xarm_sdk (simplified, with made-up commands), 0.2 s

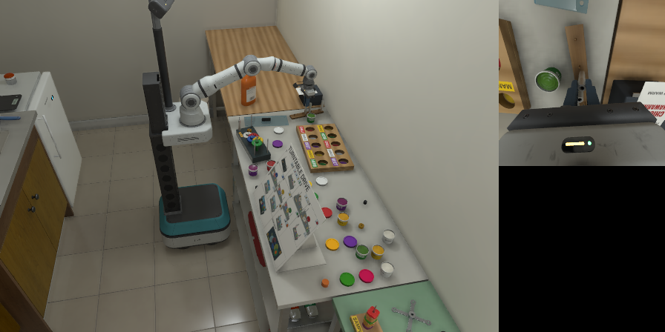R 790 15 86, 1 0 -100, -13 99 0, 14. Base. Camera 24 -1991 1462, 14 73 -67, 98 -18 1
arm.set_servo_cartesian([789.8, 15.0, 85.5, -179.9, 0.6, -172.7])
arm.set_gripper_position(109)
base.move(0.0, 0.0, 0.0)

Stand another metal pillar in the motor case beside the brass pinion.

arm.set_servo_cartesian([789.1, 15.4, 96.1, -179.9, 0.6, -172.7])
arm.set_gripper_position(78)
base.move(0.1, 0.0, 0.0)
